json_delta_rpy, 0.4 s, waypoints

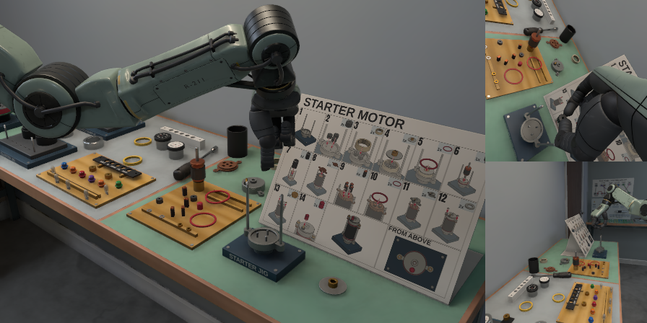R 718 118 192, 7 -13 -99, -2 99 -14, 0, tips 23 41 129, 24 68 131, 8 54 76, -14 52 68. Base. Camera 764 -689 580, -10 90 -42, 99 11 -1

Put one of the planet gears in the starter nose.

{"arm": {"position": {"x": 0.5, "y": 1.7, "z": -11.1}, "rotation": {"roll": 0.1, "pitch": -0.2, "yaw": 0.0}, "thumb": {"thumb_x": 0.5, "thumb_y": 3.0, "thumb_z": -1.0}, "index": {"index_x": 1.0, "index_y": -3.5, "index_z": -2.0}, "middle": {"middle_x": 0.0, "middle_y": 0.0, "middle_z": 2.5}, "ring": {"ring_x": 0.0, "ring_y": -1.1, "ring_z": 2.6}}, "base": {"forward": 0.2, "left": 0.0, "turn_left": 0.0}}
